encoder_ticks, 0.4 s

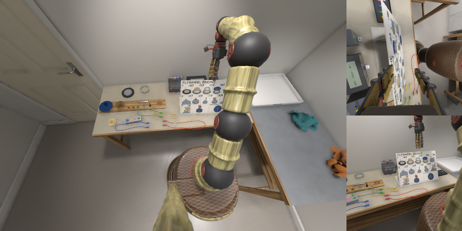R joints 12 41 -1 71 -3 91 84, 634 -149 328, -39 3 -92, -91 10 39, 57. Torso joints 254. Base. Camera 44 184 926, 45 -4 -89, -8 -100 0
2189,2512,2040,2858,2010,3088,3004,57,254,0,0,2048

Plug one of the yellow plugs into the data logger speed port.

2163,2645,2009,2697,2008,3219,2994,57,254,0,0,2048
